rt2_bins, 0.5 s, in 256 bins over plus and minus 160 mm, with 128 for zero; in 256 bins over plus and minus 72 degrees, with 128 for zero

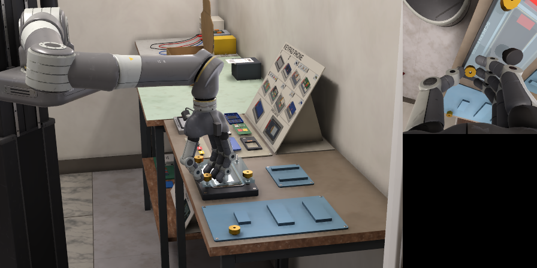R 522 65 861, 0 0 -100, 47 88 0, 23, tips 0 -23 175, 30 20 177, 0 23 178, -30 21 177. Camera 1349 -1352 1523, -48 81 -32, 86 50 -2

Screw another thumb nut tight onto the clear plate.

0 127 129 128 128 128 42 244 128 130 128 128 126 128 128 126 128 128 127 128
